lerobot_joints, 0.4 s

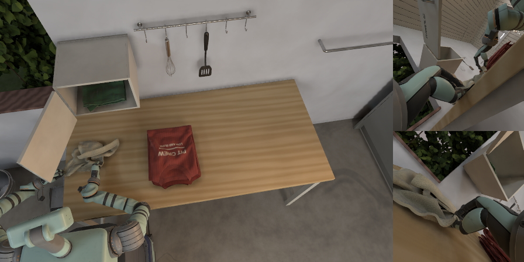R joints 37 11 -54 99 -14 -101 105, 531 -20 835, 63 -14 -77, 75 -16 64, 0, tips 13 35 103, 19 46 105, 7 44 104. L joints 51 60 -82 73 15 71 12, 520 199 810, 36 -79 -50, -21 46 -87, 0, tips 13 -38 102, 18 -45 104, 3 -46 104. Torso joints 212. Base. Camera -106 -489 2335, 46 -7 -89, -15 -99 0
{"right_j1.pos": 37.5, "right_j2.pos": 11.0, "right_j3.pos": -53.7, "right_j4.pos": 99.2, "right_j5.pos": -14.1, "right_j6.pos": -101.3, "right_j7.pos": 105.4, "right_grip.pos": 0, "right_thumb_x.pos": 12.8, "right_thumb_y.pos": 34.9, "right_thumb_z.pos": 103.2, "right_index_x.pos": 19.1, "right_index_y.pos": 45.8, "right_index_z.pos": 105.2, "right_middle_x.pos": 6.9, "right_middle_y.pos": 44.5, "right_middle_z.pos": 104.4, "left_j1.pos": 51.3, "left_j2.pos": 60.0, "left_j3.pos": -81.6, "left_j4.pos": 72.6, "left_j5.pos": 15.0, "left_j6.pos": 70.8, "left_j7.pos": 12.2, "left_grip.pos": 0, "left_thumb_x.pos": 13.3, "left_thumb_y.pos": -38.0, "left_thumb_z.pos": 102.0, "left_index_x.pos": 18.0, "left_index_y.pos": -44.7, "left_index_z.pos": 104.2, "left_middle_x.pos": 2.6, "left_middle_y.pos": -45.8, "left_middle_z.pos": 103.6, "t1.pos": 211.8, "forward.pos": 0.0, "left.pos": 0.0, "turn_left.pos": 0.0}

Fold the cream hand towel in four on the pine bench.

{"right_j1.pos": 36.9, "right_j2.pos": 14.0, "right_j3.pos": -54.3, "right_j4.pos": 103.4, "right_j5.pos": -12.9, "right_j6.pos": -99.6, "right_j7.pos": 103.4, "right_grip.pos": 0, "right_thumb_x.pos": 17.8, "right_thumb_y.pos": 66.2, "right_thumb_z.pos": 84.3, "right_index_x.pos": 15.4, "right_index_y.pos": 22.3, "right_index_z.pos": 92.1, "right_middle_x.pos": 4.4, "right_middle_y.pos": 33.9, "right_middle_z.pos": 98.4, "left_j1.pos": 51.6, "left_j2.pos": 64.7, "left_j3.pos": -81.0, "left_j4.pos": 81.5, "left_j5.pos": 20.4, "left_j6.pos": 60.6, "left_j7.pos": 13.4, "left_grip.pos": 0, "left_thumb_x.pos": 17.0, "left_thumb_y.pos": -64.6, "left_thumb_z.pos": 85.7, "left_index_x.pos": 16.1, "left_index_y.pos": -23.4, "left_index_z.pos": 93.1, "left_middle_x.pos": 4.3, "left_middle_y.pos": -36.1, "left_middle_z.pos": 98.6, "t1.pos": 211.8, "forward.pos": 0.0, "left.pos": 0.0, "turn_left.pos": 0.0}
